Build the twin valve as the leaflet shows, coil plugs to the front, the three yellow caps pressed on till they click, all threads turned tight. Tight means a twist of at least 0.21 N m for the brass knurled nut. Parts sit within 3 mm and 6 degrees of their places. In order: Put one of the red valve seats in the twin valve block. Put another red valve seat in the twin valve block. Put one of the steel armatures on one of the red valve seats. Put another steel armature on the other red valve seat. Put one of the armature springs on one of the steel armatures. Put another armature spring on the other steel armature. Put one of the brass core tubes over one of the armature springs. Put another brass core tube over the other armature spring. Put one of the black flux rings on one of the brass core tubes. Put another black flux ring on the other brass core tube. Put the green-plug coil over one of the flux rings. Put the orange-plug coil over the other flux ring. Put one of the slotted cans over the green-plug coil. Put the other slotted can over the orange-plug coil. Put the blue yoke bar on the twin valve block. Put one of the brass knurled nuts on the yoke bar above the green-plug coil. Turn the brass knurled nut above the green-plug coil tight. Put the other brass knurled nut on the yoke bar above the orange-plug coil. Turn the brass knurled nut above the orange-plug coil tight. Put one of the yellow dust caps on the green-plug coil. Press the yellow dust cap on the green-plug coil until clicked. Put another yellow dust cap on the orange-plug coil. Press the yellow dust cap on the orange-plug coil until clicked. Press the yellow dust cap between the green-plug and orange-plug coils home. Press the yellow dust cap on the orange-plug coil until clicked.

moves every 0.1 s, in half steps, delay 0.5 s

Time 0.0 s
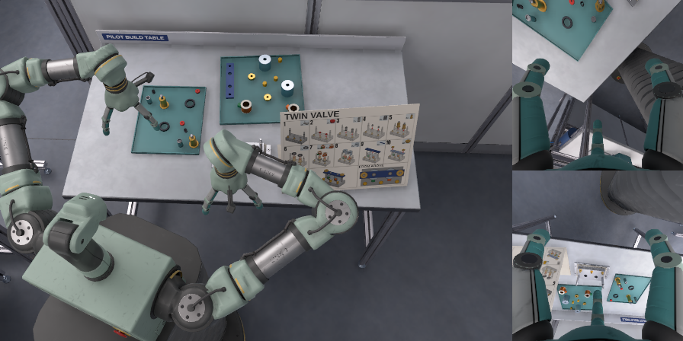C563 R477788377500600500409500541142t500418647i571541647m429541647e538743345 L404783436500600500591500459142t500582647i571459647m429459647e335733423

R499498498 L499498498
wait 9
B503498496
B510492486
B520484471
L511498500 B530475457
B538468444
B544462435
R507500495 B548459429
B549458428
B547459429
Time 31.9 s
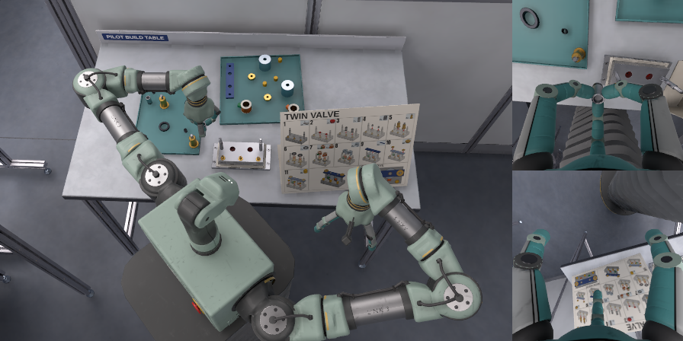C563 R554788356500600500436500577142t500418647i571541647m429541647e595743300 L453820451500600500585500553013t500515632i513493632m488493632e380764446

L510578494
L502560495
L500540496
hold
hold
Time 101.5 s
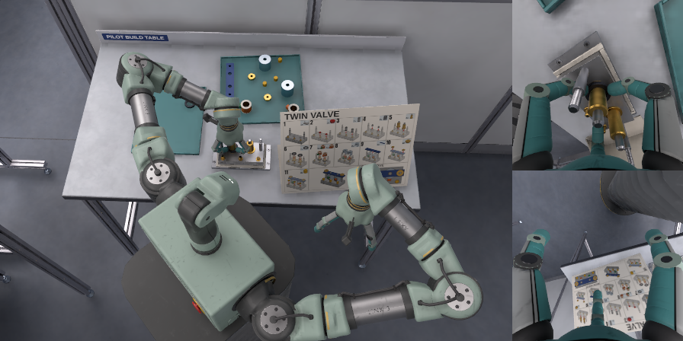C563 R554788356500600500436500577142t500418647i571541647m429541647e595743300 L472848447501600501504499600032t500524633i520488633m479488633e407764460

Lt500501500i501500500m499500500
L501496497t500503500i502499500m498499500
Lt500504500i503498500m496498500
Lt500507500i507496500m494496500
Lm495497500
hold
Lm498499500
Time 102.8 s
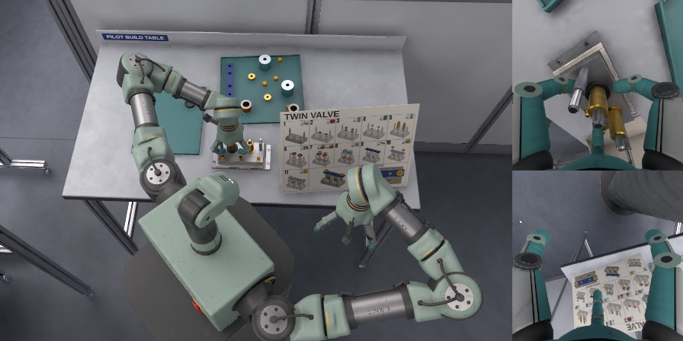C563 R554788356500600500436500577142t500418647i571541647m429541647e595743300 L472848447501600501504499600048t500532633i527484633m472484633e407764460

L495390504
L486382514500502500500
L465406542500506500500
L440446571501512502500
L421488594501516502500
L411516607499520503500
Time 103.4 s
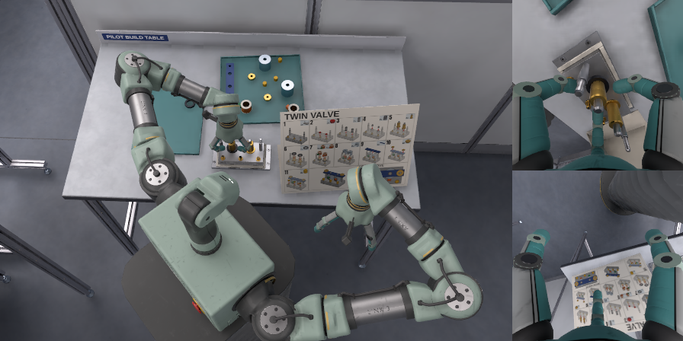C563 R554788356500600500436500577142t500418647i571541647m429541647e595743300 L472839447501600501504499600049t500532633i528484633m472484633e405760459

L408532610498522501500
L408536610500524500500
L410538609501526502500
L410536609503528501500
L410538609501526502500
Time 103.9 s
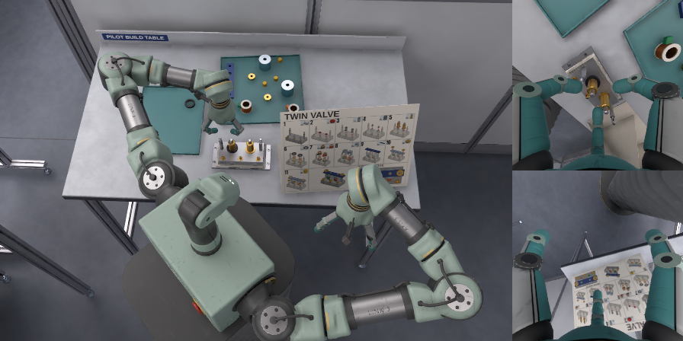C563 R554788356500600500436500577142t500418647i571541647m429541647e595743300 L464827457501600501509499600049t500532633i528484633m472484633e392760453

L410538609501524502500
L416538603501522502500
L423540593503518501500
L439544574502514499500
L454546553
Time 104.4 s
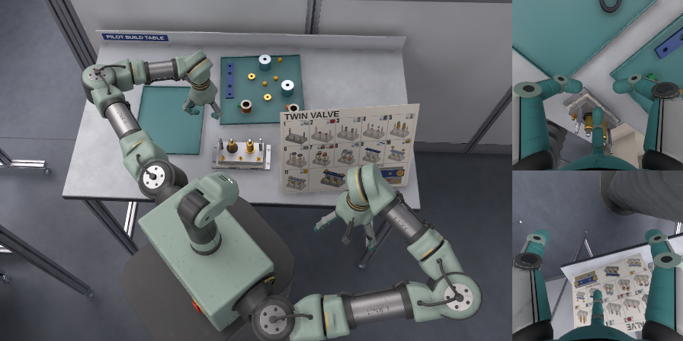C563 R554788356500600500436500577142t500418647i571541647m429541647e595743300 L447834479500600500525500597049t500532633i528484633m472484633e384764448

L471544531502506499500
L486538514
L495524504
L499512498
hold
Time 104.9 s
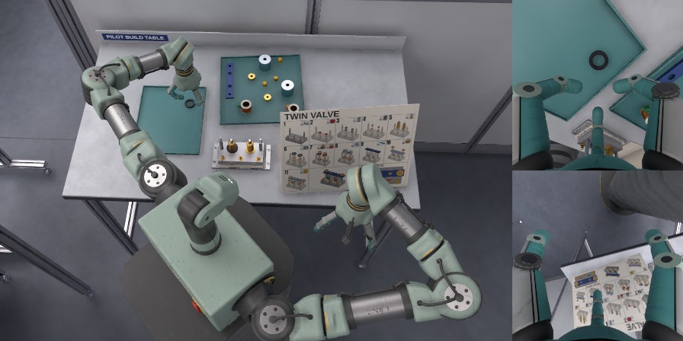C563 R554788356500600500436500577142t500418647i571541647m429541647e595743300 L433842497500600499537501593049t500532633i528484633m472484633e384765449

hold
hold
hold
hold
hold
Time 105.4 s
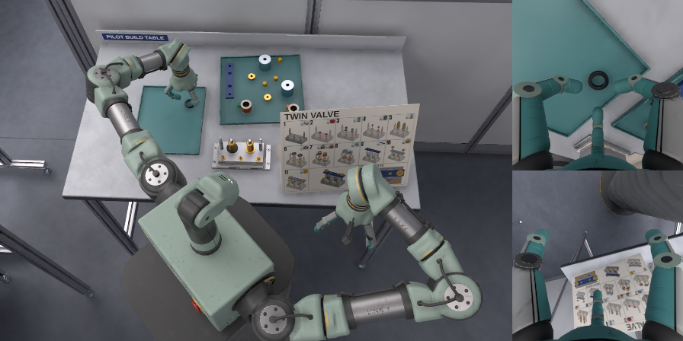C563 R554788356500600500436500577142t500418647i571541647m429541647e595743300 L430849500500600500539500592049t500532633i528484633m472484633e386765450

L500496496
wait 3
L501508497
L503522497
L503538497
L503546497
L501542497
L500534496
L499520496
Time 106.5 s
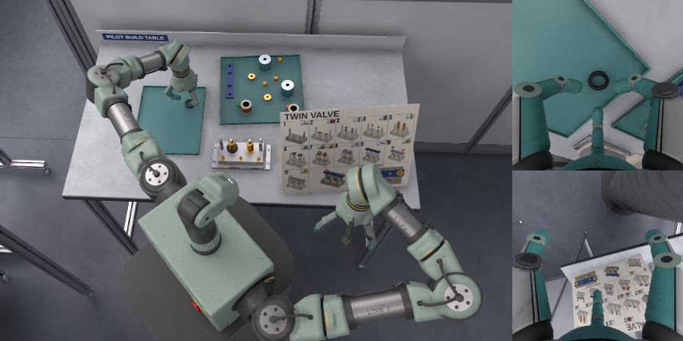C563 R554788356500600500436500577142t500418647i571541647m429541647e595743300 L430850500500600500539500592049t500532633i528484633m472484633e386765450

hold
hold
hold
hold
Lt500495500i496502500m505502500
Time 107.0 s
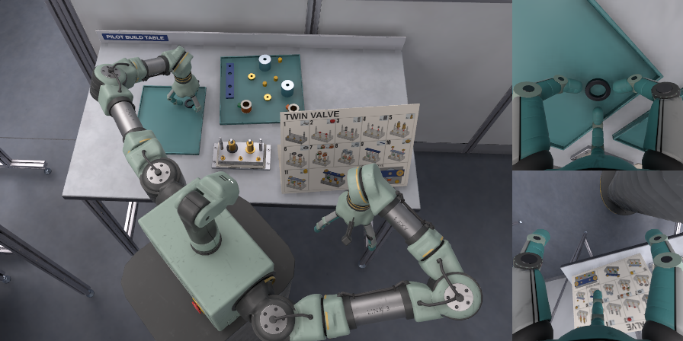C563 R554788356500600500436500577142t500418647i571541647m429541647e595743300 L431858500500600500539500592049t500532633i528484633m472484633e389766452

hold
Li495502500
Lt500496500i495503500m505503500
Lt500494500i495503500m505503500
Li495503500m505503500
Lt500501500i500500499m505503500
Lt500499498i495503497m504503497
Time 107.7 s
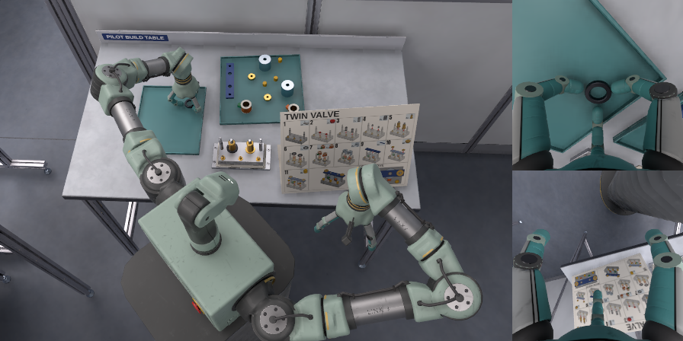C563 R554788356500600500436500577142t500418647i571541647m429541647e595743300 L431858500500600500539500592041t500528633i525486633m476486633e389766452

Lm505503496
Lt500496498i494503498
L499490498t500495498i494504497
L501476497i493504497m505503497
L508452488500498500500t500495498i492504497m506504497
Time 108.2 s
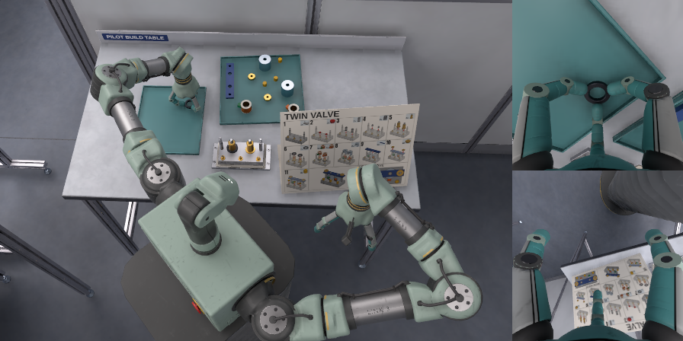C563 R554788356500600500436500577142t500418647i571541647m429541647e595743300 L431858500500600500539500592032t500525633i521488633m480488634e389766452

L519428473t500494497i492504496m507505496
L537414446500494500500i491505495m508505495
L557414421501492502500t500493497m509506495
L576422399501490502500t500492496i490506494m509506494
L588434387500488500500i489506494m510507494
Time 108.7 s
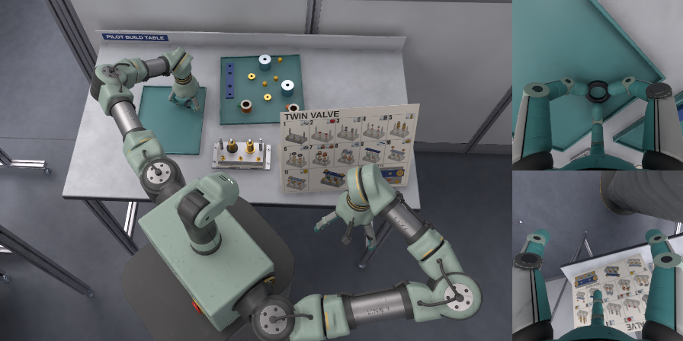C563 R554788356500600500436500577142t500418647i571541647m429541647e595743300 L431857500500600500539500592032t500525632i521489632m481488632e389766452

L597448381500484500500t500491495i488506493m511507493
L600458380498482501500i488507493m511508493
L605462380498480501500t500492496i489506494m510507494
Re499500503 L608464381498480501500t500493496i491505495m508506495e570478541
L609464385500478500500e585472546
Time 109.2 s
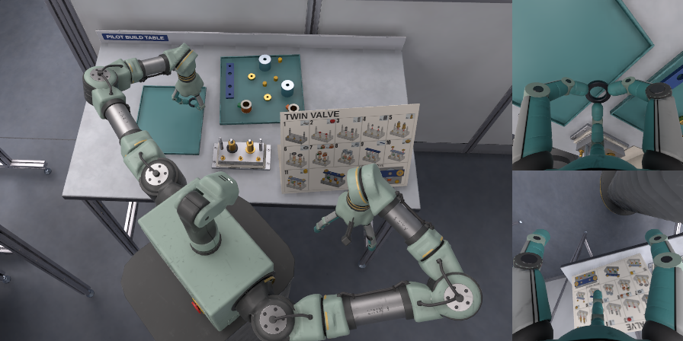C563 R554788356500600500436500577142t500418647i571541647m429541647e595743300 L440843489500600500535500594031t500525633i520489633m480488633e384765449

L613462390500476500500
L614460398500474500500
L614460409499474498500
L607464423499478498500
L596474440499482498500
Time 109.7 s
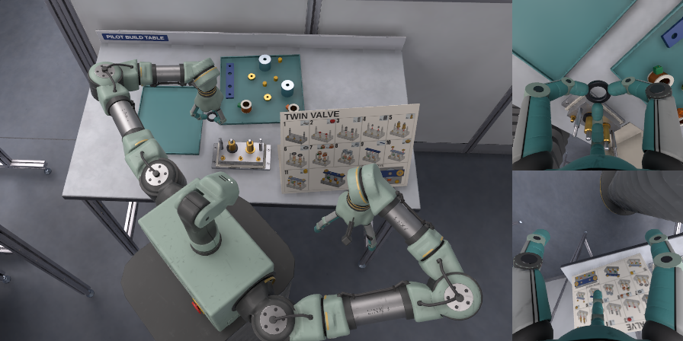C563 R554788356500600500436500577142t500418647i571541647m429541647e595743300 L457836469499600500525500597031t500525633i520489633m480489633e390763452

L573488458498488501500
L546506475
L521516487
L506514493499498498500
hold
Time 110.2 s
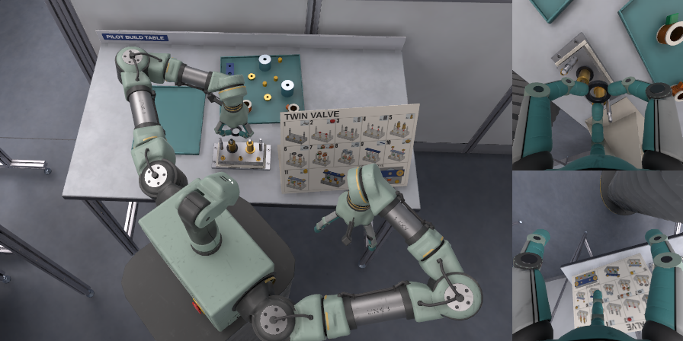C563 R554788356500600500436500577142t500418647i571541647m429541647e595743300 L480829450500600501508499600031t500525633i520489633m480489633e414757462

hold
hold
hold
L499512496502500499500
L499528496e513506501
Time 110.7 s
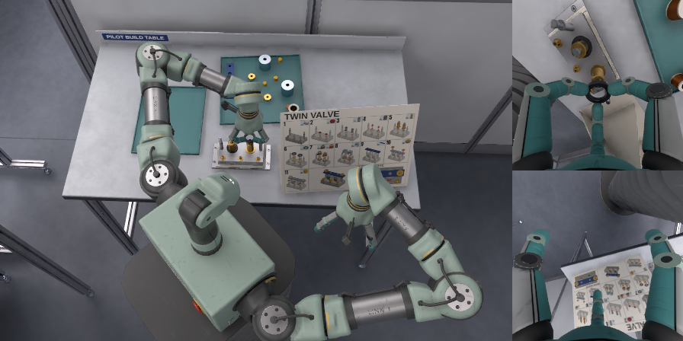C563 R554788356500600500436500577142t500418647i571541647m429541647e595743300 L488830446499600500504500600031t500525633i520489633m480489633e421758463

L499538496e512512502
L499538496
L499528496m507507495
L500518496
L501514497
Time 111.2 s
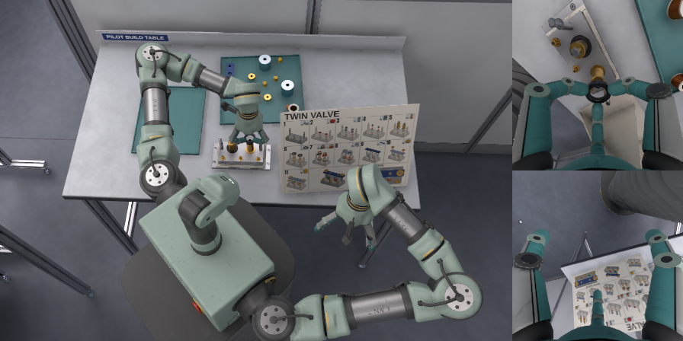C563 R554788356500600500436500577142t500418647i571541647m429541647e595743300 L488832446500600500504500600031t500525633i520489633m480489633e421759463

L499518498
L499532498
L497546499
L497550497
L497544497
